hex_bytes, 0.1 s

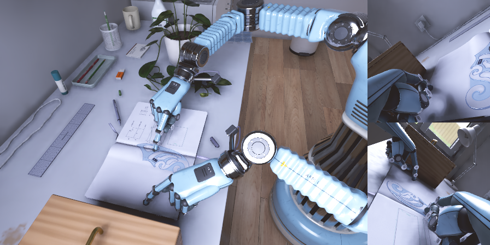R -74 558 499, -5 100 -8, -58 -10 -81, 0, tips 35 119 85, 32 167 127, 6 62 69, -9 58 63, -21 58 56. L -37 565 272, -10 100 -2, 96 10 27, 0, tips 34 -119 86, 32 -167 127, 6 -63 69, -9 -58 63, -22 -57 57. Camera 1317, -3 73 69, 100 4 0

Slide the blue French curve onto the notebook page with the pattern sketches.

7D07A17F3800800800FFF8008008008008008008008008008008008008008008008007FE7F3800800800FFF800800800800800800800800800800800800800800800
